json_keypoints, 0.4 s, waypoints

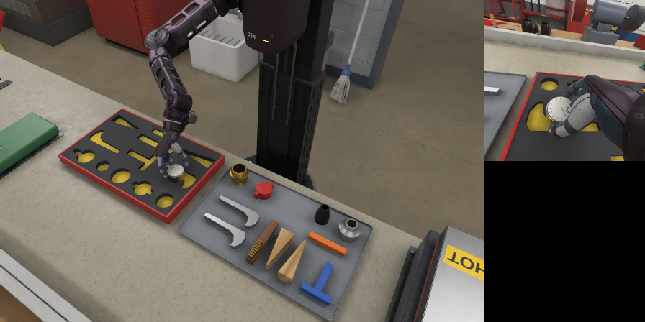R 598 62 58, 11 51 -86, 98 -21 0, 38, tips 12 4 104, 13 72 105, 5 36 62, -8 34 55, -18 33 50. Base. Camera 1007 674 849, -52 -44 -73, -65 76 0
{"arm": {"points": [584.6, 1.4, 160.5, 569.4, 68.3, 58.0, 625.8, 56.1, 57.8], "thumb": [12.2, 3.9, 104.3], "index": [12.6, 72.0, 104.9], "middle": [5.0, 36.4, 62.5], "ring": [-8.5, 33.9, 55.2], "little": [-18.1, 32.8, 50.2]}, "base": [0.0, 0.0, 0.000]}

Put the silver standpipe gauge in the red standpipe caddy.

{"arm": {"points": [584.7, 1.6, 159.5, 579.3, 66.4, 56.9, 616.3, 58.3, 56.8], "thumb": [13.1, 12.4, 104.3], "index": [13.5, 61.1, 105.0], "middle": [5.0, 36.4, 60.0], "ring": [-8.5, 33.9, 53.2], "little": [-17.7, 32.8, 48.2]}, "base": [-0.1, 0.1, 0.000]}
